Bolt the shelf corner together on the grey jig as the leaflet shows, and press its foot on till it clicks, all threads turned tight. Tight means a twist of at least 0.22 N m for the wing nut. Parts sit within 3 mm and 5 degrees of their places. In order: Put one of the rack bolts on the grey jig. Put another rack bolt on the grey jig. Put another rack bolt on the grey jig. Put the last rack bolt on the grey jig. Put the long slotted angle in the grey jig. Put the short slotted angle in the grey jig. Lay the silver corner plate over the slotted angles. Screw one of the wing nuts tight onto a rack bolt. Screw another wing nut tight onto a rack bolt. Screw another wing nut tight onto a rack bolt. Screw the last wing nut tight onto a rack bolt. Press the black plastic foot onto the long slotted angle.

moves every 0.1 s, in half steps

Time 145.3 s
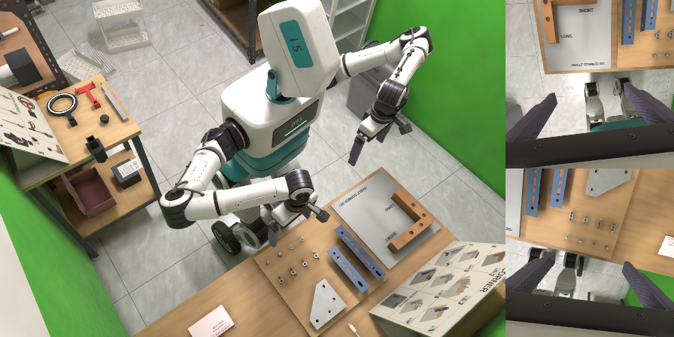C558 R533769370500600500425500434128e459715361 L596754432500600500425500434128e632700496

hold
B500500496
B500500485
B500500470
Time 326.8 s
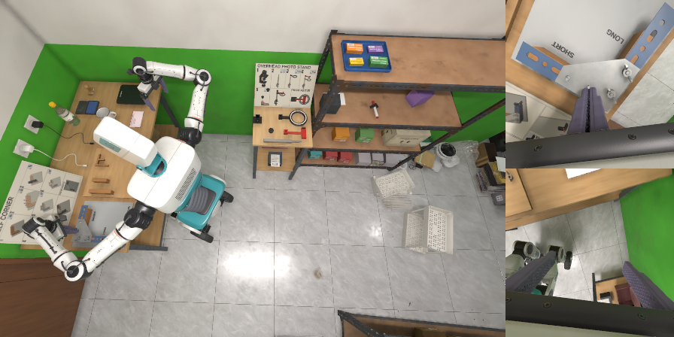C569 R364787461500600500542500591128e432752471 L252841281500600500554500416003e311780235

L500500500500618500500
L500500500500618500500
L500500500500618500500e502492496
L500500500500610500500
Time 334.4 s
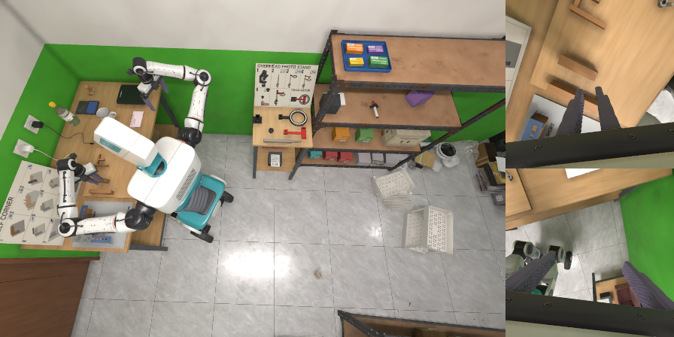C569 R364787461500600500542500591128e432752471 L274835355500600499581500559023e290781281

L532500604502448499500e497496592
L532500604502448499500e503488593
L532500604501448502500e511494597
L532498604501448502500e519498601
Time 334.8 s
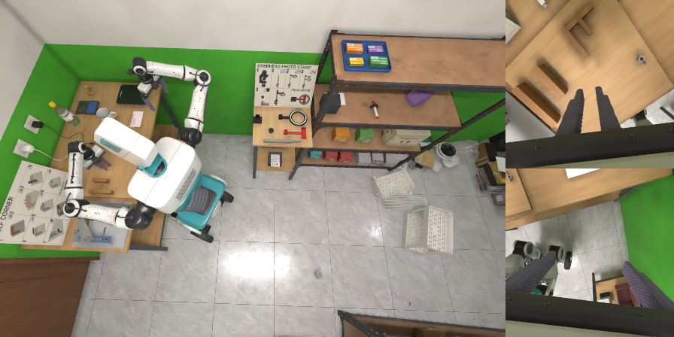C569 R364787461500600500542500591128e432752471 L281835378500600499552501586023e291780303

L532500604503450500500e526492596
L530502603501450502500e535496599
L528504599501450502500e542494598
L524514585503458500500
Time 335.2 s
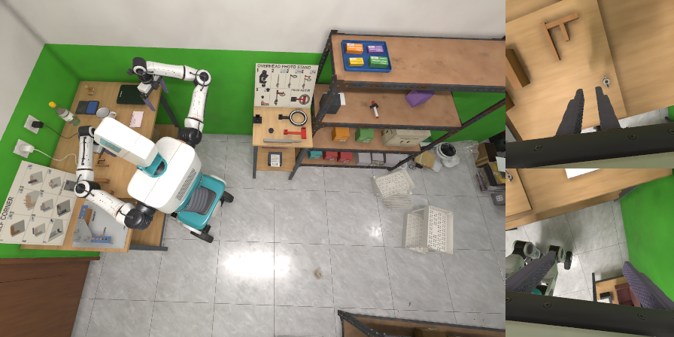C569 R364787461500600500542500591128e432752471 L288836400501600499516501599023e298778325

L518526564503468500500
L510540540501480502500
L506544521501490502500
L500536507
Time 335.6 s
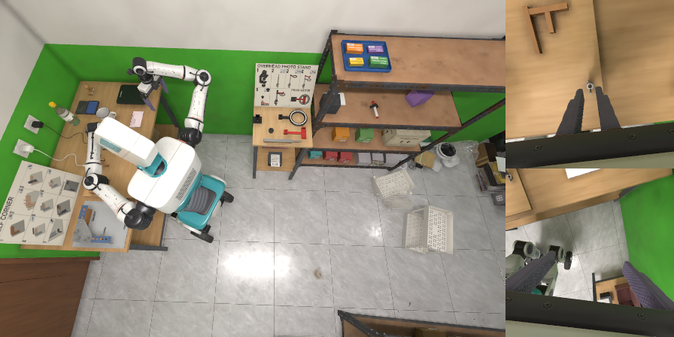C569 R364787461500600500542500591128e432752471 L290844408500600499503501600023e305781335

L498524501
hold
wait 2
L500500500
hold
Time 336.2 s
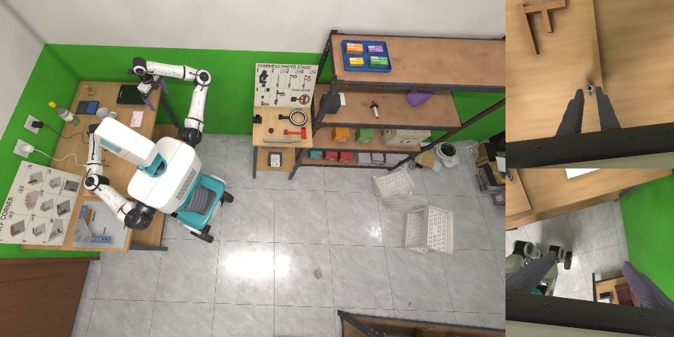C569 R364787461500600500542500591128e432752471 L290846408500600500503500600023e305783334

L500508500
L500514500
L500522500
L500526500
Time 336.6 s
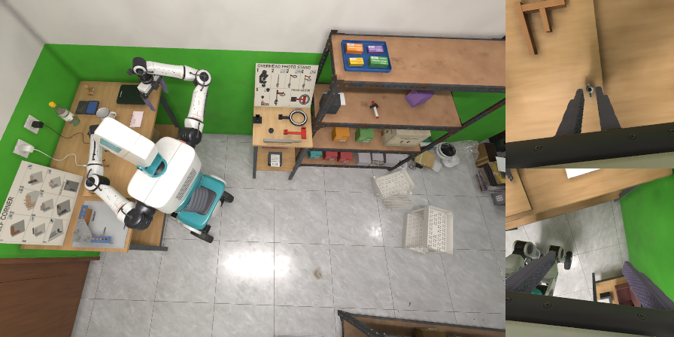C569 R364787461500600500542500591128e432752471 L290849408500600500503500600023e305785334

L500524500
L500516500500500500477
L500508500
hold
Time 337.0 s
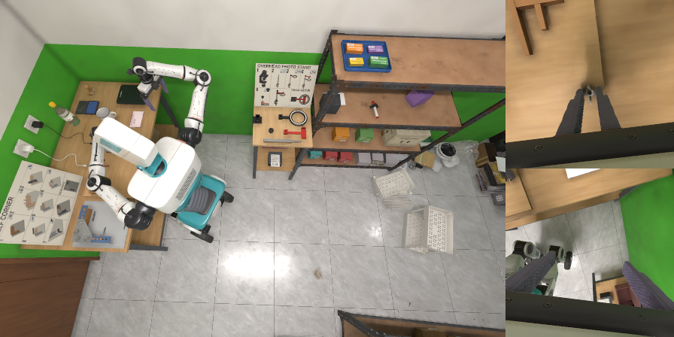C569 R364787461500600500542500591128e432752471 L290852408500600500503500600023e305787334

hold
hold
hold
L500498500
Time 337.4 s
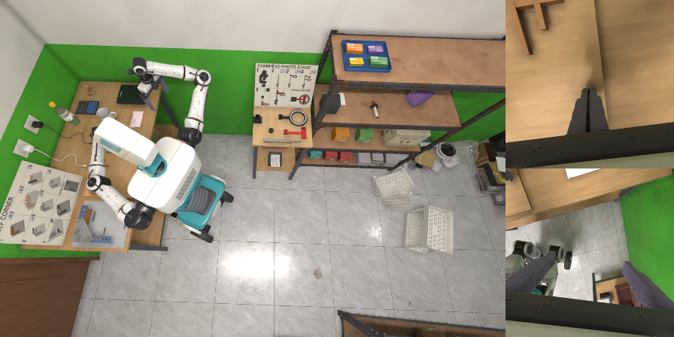C569 R364787461500600500542500591128e432752471 L290852408500600500503500600003e305787334

L500494500
L500484500
L500462500
L499442498
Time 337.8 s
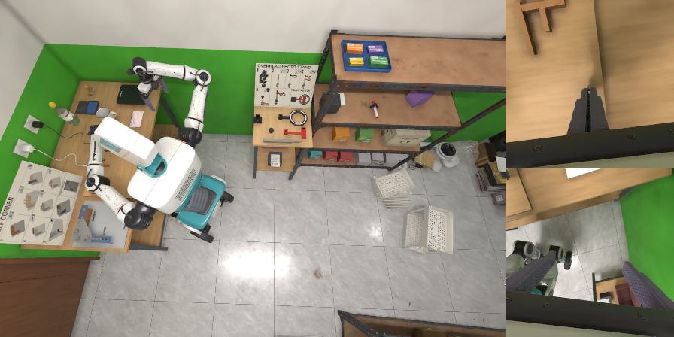C569 R364787461500600500542500591128e432752471 L290846408500600500503500600003e305785334

L496432488500496500500e488460491
L492432473500488500500
L485448451500476500500
L477470430499466498500
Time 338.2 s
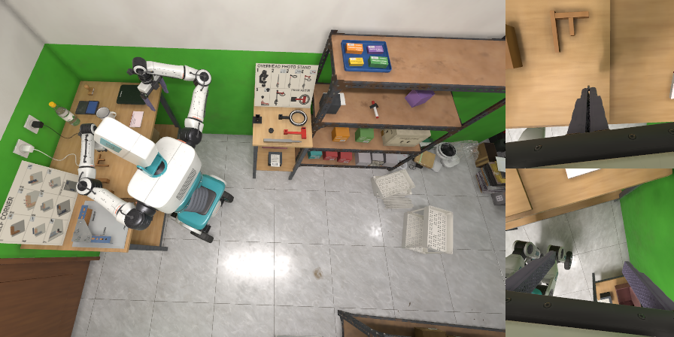C569 R364787461500600500542500591128e432752471 L288834400499600500490500599003e300778328

L472486413499460498500
L469496403499454498500
L466500400499452498500e469512403
L466502400499452498500e476506405
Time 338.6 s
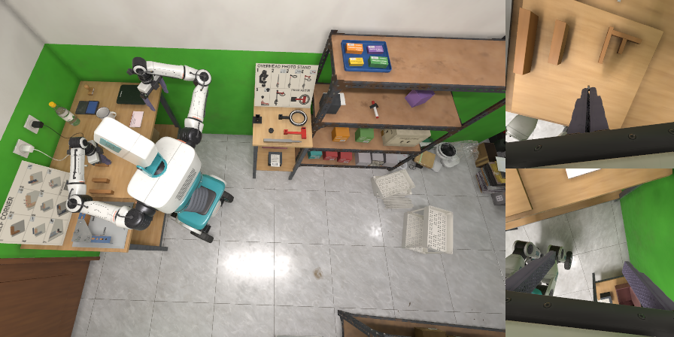C569 R364787461500600500542500591128e432752471 L280833379499600501457499590003e292780308

L466502400499452498500e483504408
L468502399499452498500
L468500399499452498500
L466500400499452498500
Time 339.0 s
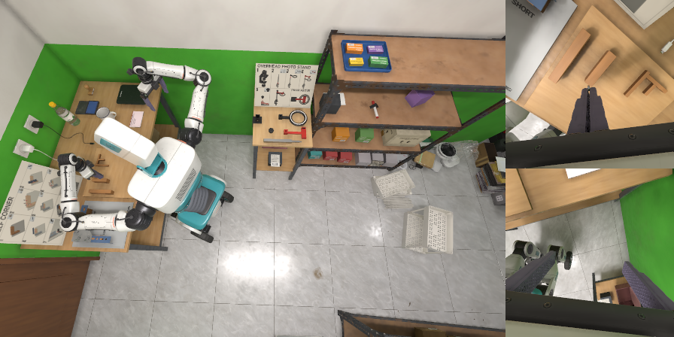C569 R364787461500600500542500591128e432752471 L273833357500600501427499568003e290782287

L468500401499452498500
L468500401499452498500
L466500400497452500500
L466500400498452501500e520494424
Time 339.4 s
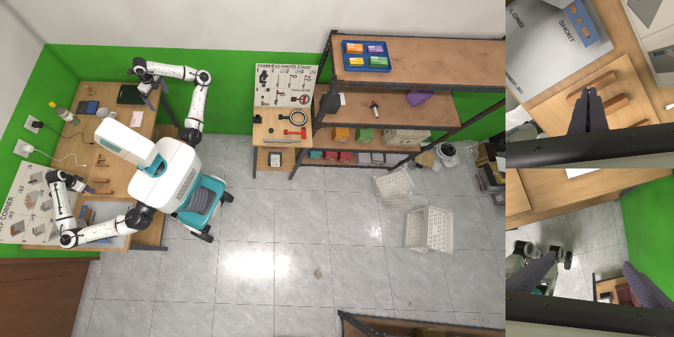C569 R364787461500600500542500591128e432752471 L266833335500600500407500537003e292783269

L466500400500452500500e525490423
L469500400500452500500
L466500400499452498500
L468502401499454498500
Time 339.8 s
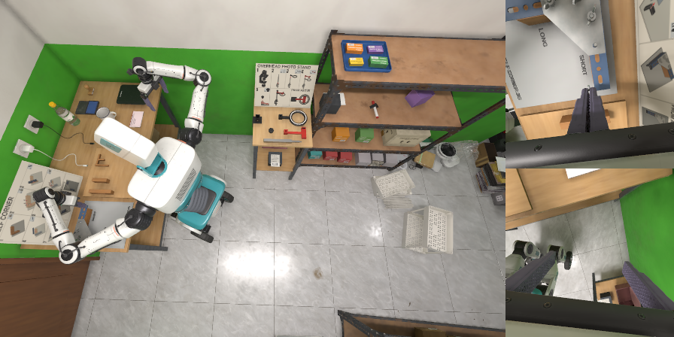C569 R364787461500600500542500591128e432752471 L259833312501600500400501501003e299782253

L468504406498456501500
L470506415498460501500
L478512434498468501500
L486518455498478501500
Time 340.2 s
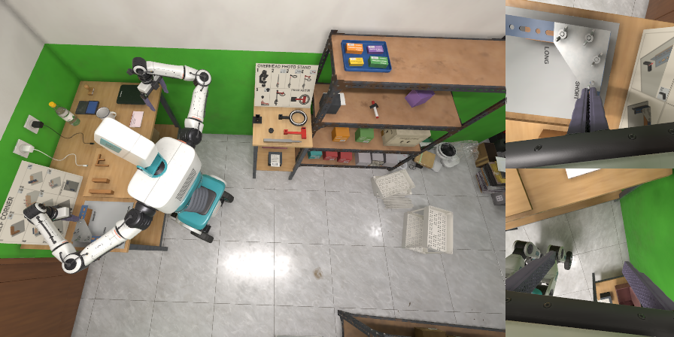C569 R364787461500600500542500591128e432752471 L254835296500600500404500473003e304782243

L492516476498488501500
L497514492
L500508500500500500500
hold
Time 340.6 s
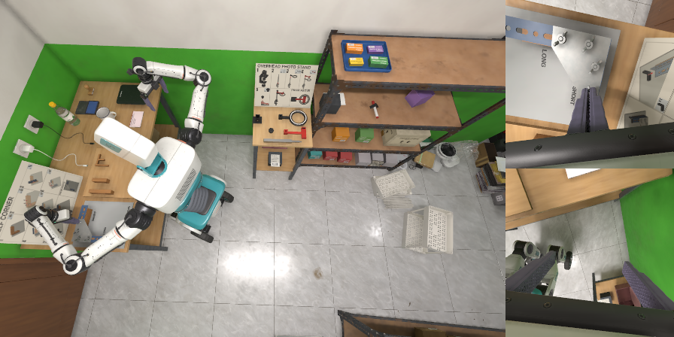C569 R364787461500600500542500591128e432752471 L253837294500600500405500470003e306783242

hold
L500502500500478500500
L498504501500458500500
L498506501500470500500
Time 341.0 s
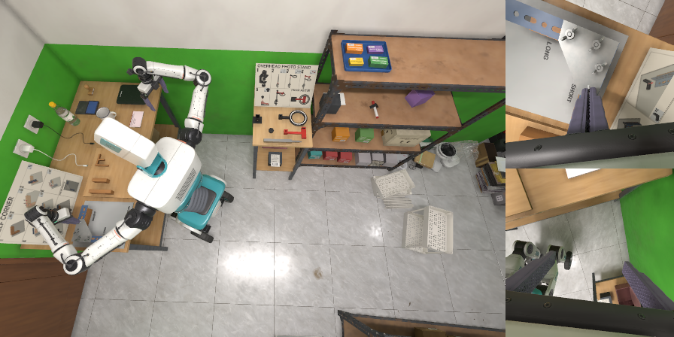C569 R364787461500600500542500591128e432752471 L253838294500600500412500453003e306783242

L500508500500490500500
L500510500
L500512500500508500500
L500508500500546500500e502496499
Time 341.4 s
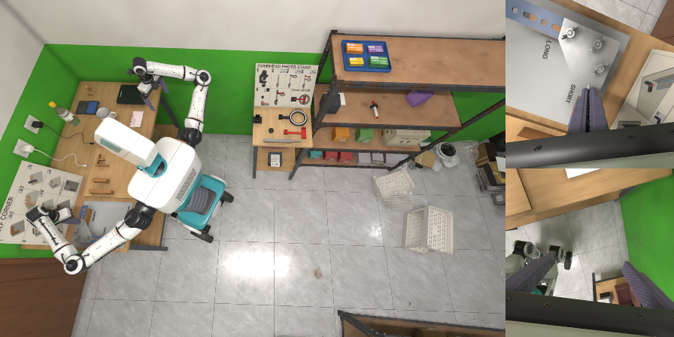C569 R364787461500600500542500591128e432752471 L253840294500600500409500457003e306784242

L500504500500588500500e502490496
L500504500500608500500
L500504500500610500500
L500504500500612500500
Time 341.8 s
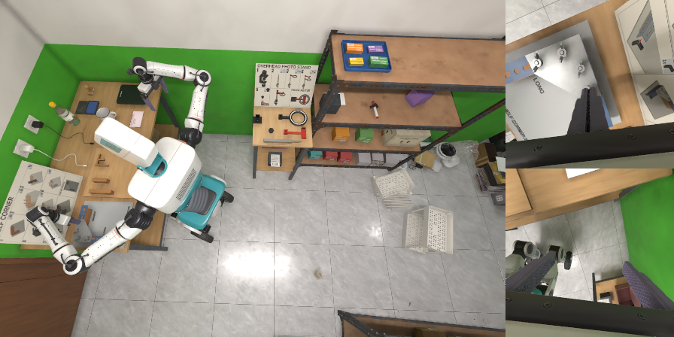C569 R364787461500600500542500591128e432752471 L253840294499600500406499534003e306782241

L500504500500612500500
L500504500499612498500
L500504500499612498500
L500504500500612500500
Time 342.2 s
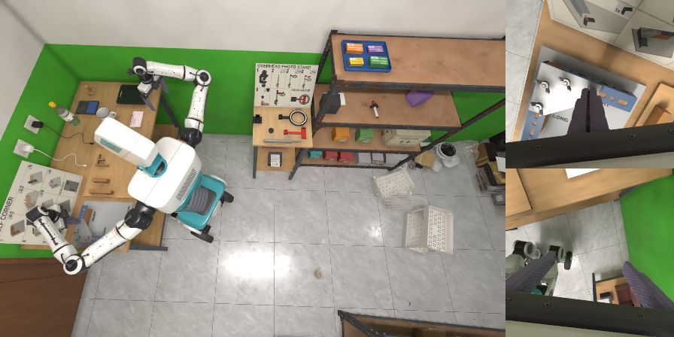C569 R364787461500600500542500591128e432752471 L253840294500600500463500593003e306783242

L502504499500612500500e500496500
L502504499500610500500
L502504499499610498500
L500504500499610498500
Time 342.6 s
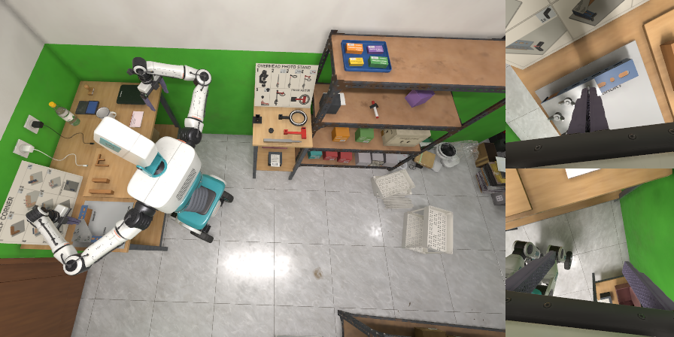C569 R364787461500600500542500591128e432752471 L253840294500600500544500590003e306782241

L500504500499612498500e498496501
L502504499500612500500
L502504499500610500500
L502504499500610500500
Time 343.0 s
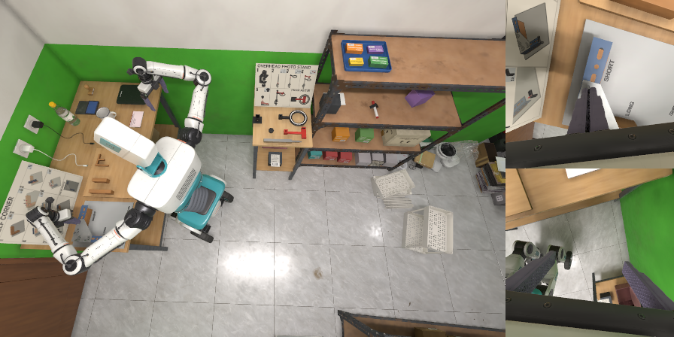C569 R364787461500600500542500591128e432752471 L253840294500600500596500527003e306782241

L502504499500610500500
L500504500500610500500e498496501
L500504500500610500500
L500504500500610500500
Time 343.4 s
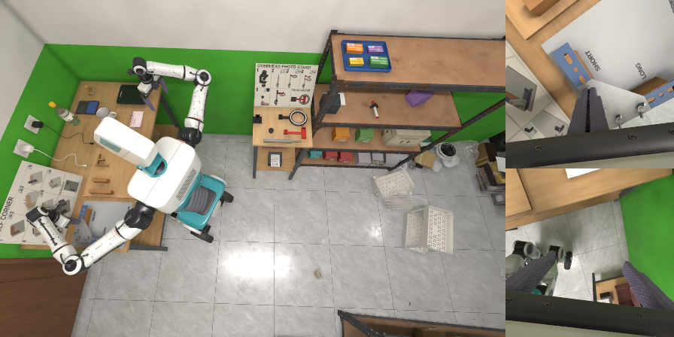C569 R364787461500600500542500591128e432752471 L253840294500600500585500447003e306782241

L502504499500612500500
L500504500500612500500
L500504500500610500500e498496501
L500504500500610500500
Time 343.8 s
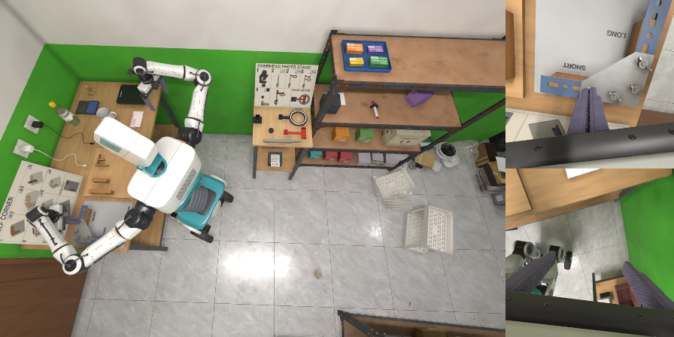C569 R364787461500600500542500591128e432752471 L253840294500600500517500401003e306781241

L500504500500610500500
L500504500500610500500
L500504500500604500500
L500504500500564500500
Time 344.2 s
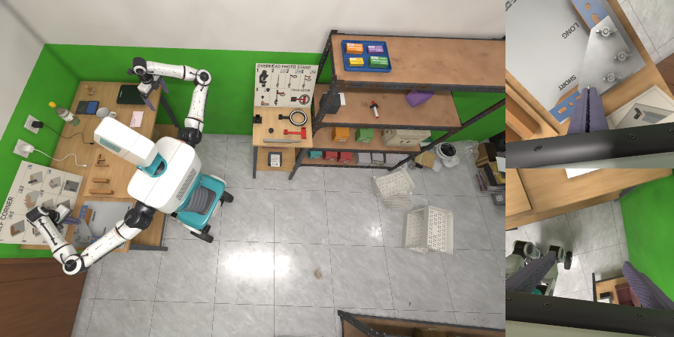C569 R364787461500600500542500591128e432752471 L253840294500600500444500417003e306782241

L500504500500522500500
hold
hold
L500504500500500500524
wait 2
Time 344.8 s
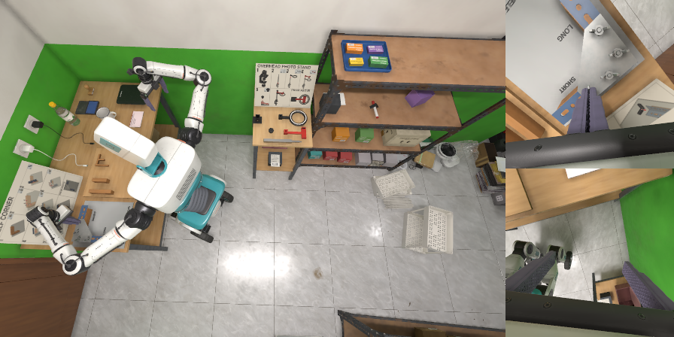C569 R364787461500600500542500591128e432752471 L253840294500600500440500420003e306782241

hold
hold
hold
L500498500500492500500
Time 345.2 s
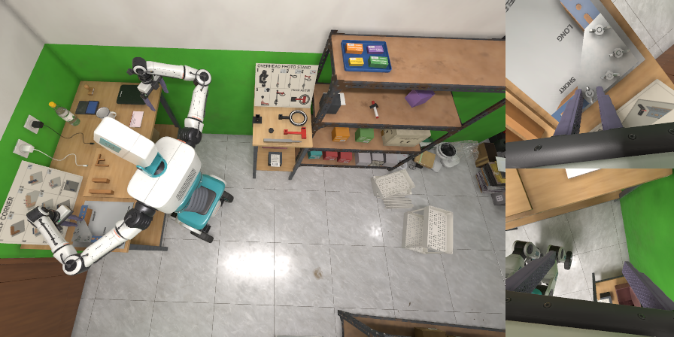C569 R364787461500600500542500591128e432752471 L253841294500600500441500419027e306782241

L500486500500450500500e498492501
L500476500500406500500e497488502
L500482500500386500500e497492502
L500494500500382500500e498498501
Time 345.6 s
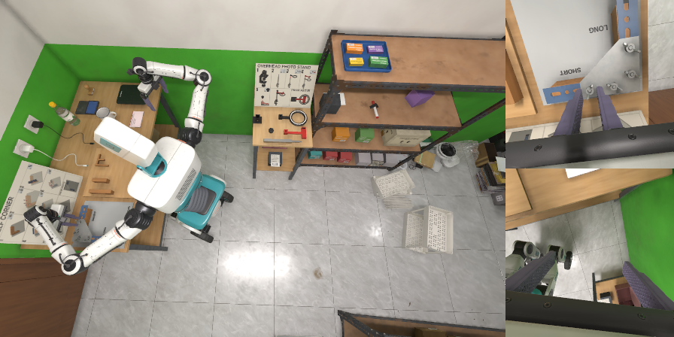C569 R364787461500600500542500591128e432752471 L253837294500600500506500400027e306780241

L500498500500382500500
L500500500500382500500
L500500500500382500500
L500500500500382500500
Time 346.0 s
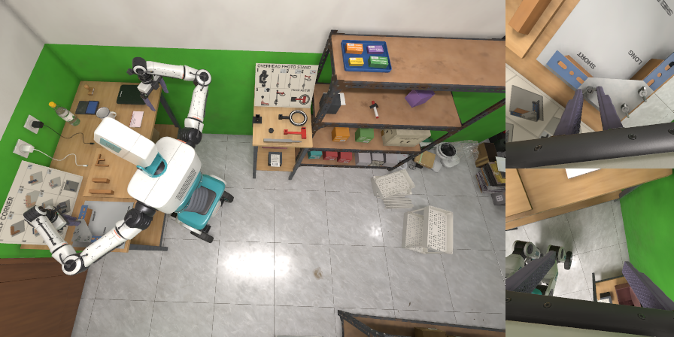C569 R364787461500600500542500591128e432752471 L253837294500600500582500443027e306781242

L500500500500382500500e498498501
L500500500500384500500
L500500500500382500500
L500502500500382500500
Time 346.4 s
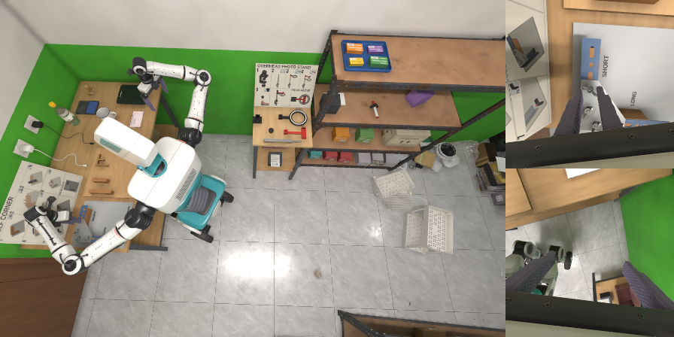C569 R364787461500600500542500591128e432752471 L253837294500600500596500528027e306781241

L500500500500382500500
L500500500502382499500e498496501
L500500500502384499500
L499500498500384500500
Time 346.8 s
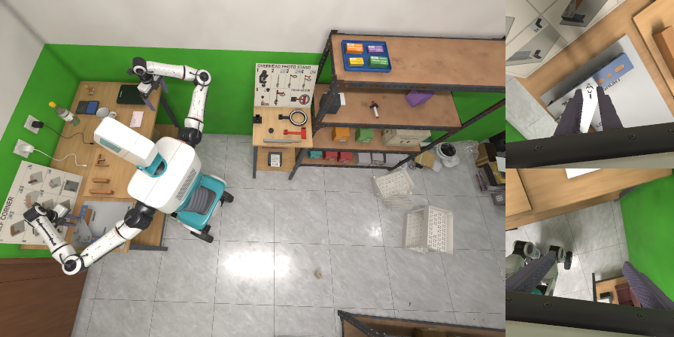C569 R364787461500600500542500591128e432752471 L253837294500600500538500592027e306781241

L500500500500382500500
L501500502500382500500
L500500500500382500500e498496501
L500500500502382499500
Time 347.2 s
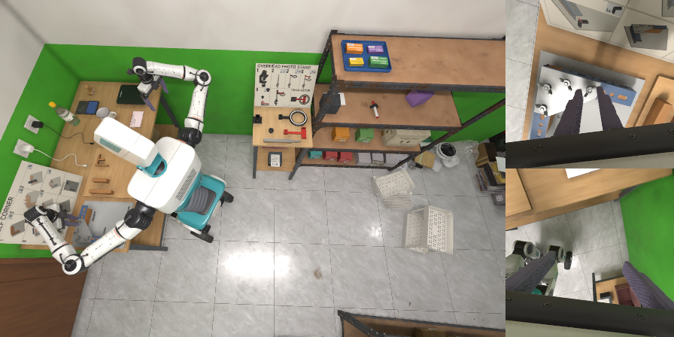C569 R364787461500600500542500591128e432752471 L253837294500600500452500588027e306781242

L500500500502382499500
L502502499500382500500
L500500500500382500500
L500500500500384500500e500500500
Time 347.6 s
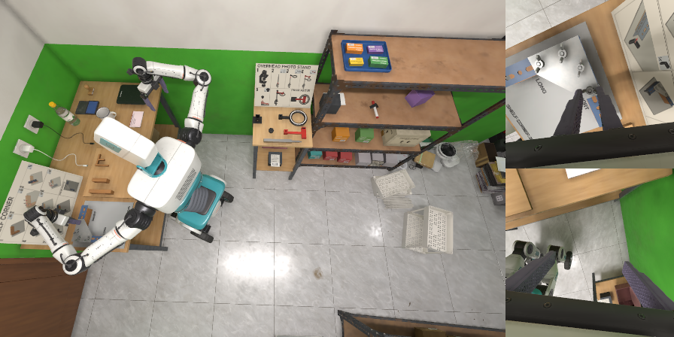C569 R364787461500600500542500591128e432752471 L253837294500600500401500517027e306782242

L500502500500384500500
L500506500500390500500
L500512500500432500500
L500516500500476500473
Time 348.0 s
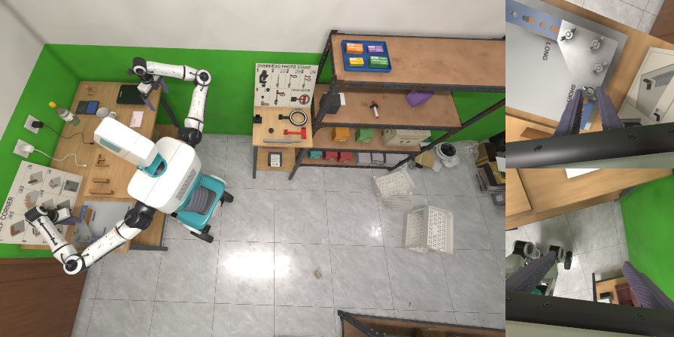C569 R364787461500600500542500591128e432752471 L253839294500600500411500455027e306783242

L500512500
hold
hold
hold
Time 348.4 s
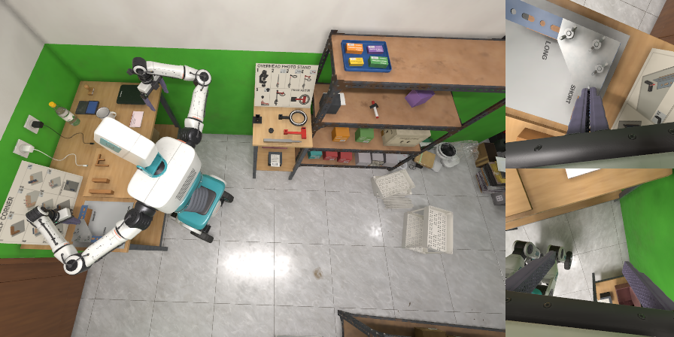C569 R364787461500600500542500591128e432752471 L253840294500600500411500455003e306783242

hold
L500500500500508500500
L500500500500550500500e502490496
L500500500500594500500
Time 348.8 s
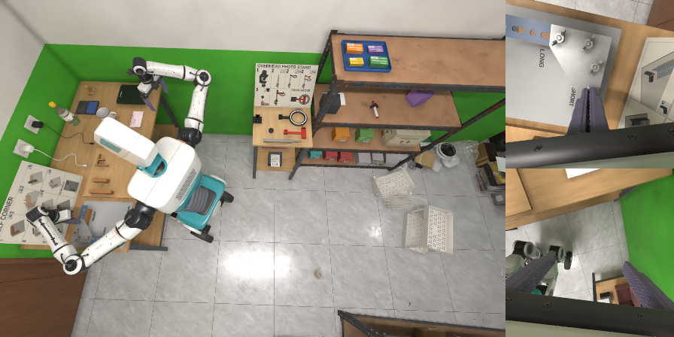C569 R364787461500600500542500591128e432752471 L253840294500600500402500479003e306782242

L500500500500614500500
L500500500500618500500
L500500500500618500500
L500500500500618500500
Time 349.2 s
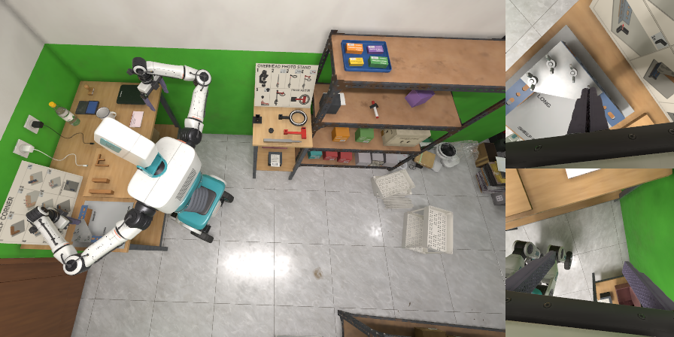C569 R364787461500600500542500591128e432752471 L253840294500600500422500563003e306782241

L500500500500618500500
L500500500500618500500e498496501
L500500500500618500500
L500500500500618500500
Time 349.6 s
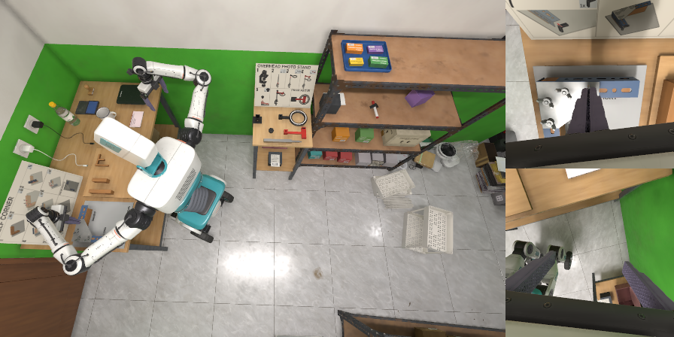C569 R364787461500600500542500591128e432752471 L253840294500600500501500600003e306782241

L500500500500618500500
L500500500500618500500e498494501
L500500500498618501500
L502500499498616501500
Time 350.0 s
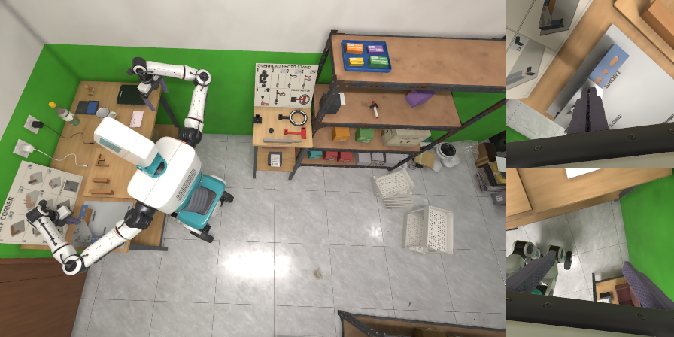C569 R364787461500600500542500591128e432752471 L253840294500600500579500562003e306782241

L502500499500616500500
L500500500500618500500
L500500500498618501500e498496501
L500500500498618501500
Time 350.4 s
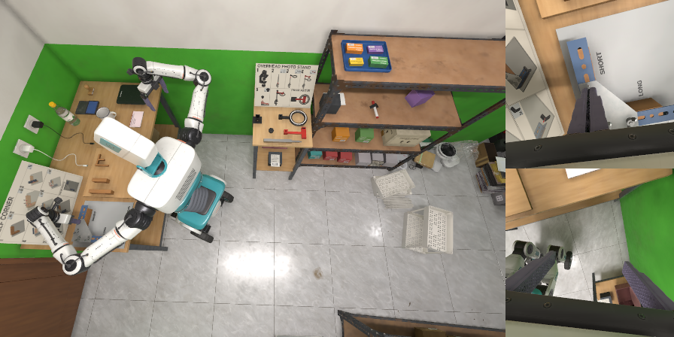C569 R364787461500600500542500591128e432752471 L253840294500600500598500478003e306782241

L500500500500618500500
L499500498500618500500
L499500498500618500500
L500500500500618500500e502490496
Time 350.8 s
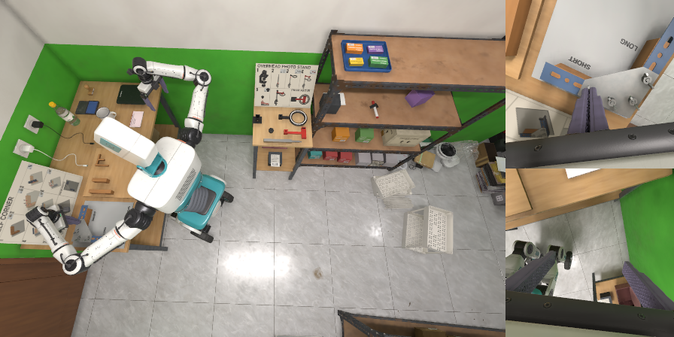C569 R364787461500600500542500591128e432752471 L253840294501600500544500410003e306782242

L500500500500618500500
L500500500501618502500
L500500500501618502500
L500500500500610500500
